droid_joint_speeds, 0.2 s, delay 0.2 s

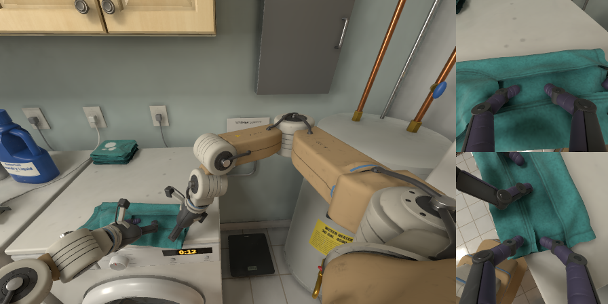R joints 88 43 -90 119 -72 -24 -128, 430 -205 18, 39 19 -90, 35 -94 -5, 25, tips 0 -21 146, 0 20 147. L joints 53 -9 -50 62 -36 -40 135, 531 -141 14, 48 -61 -63, -79 -62 0, 37, tips 0 27 146, 0 -27 146. Torso joints 456. Base. Head -45 31. Camera 89 -65 498, 60 -60 -52, -70 -71 0

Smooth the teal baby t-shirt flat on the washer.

[0.04, 0.00, 0.02, 0.03, -0.04, 0.03, 0.05, 0.80, 0.000, 0.000, 0.000, 0.000, -0.001, -0.006, 0.02, -0.01, 0.03, 0.01, -0.04, -0.02, 0.02, 0.70, 0.000, 0.000, 0.000, 0.000, 0.000, 0.000, 0.000, 0.000, 0.000, 0.00, 0.00, 0.00]
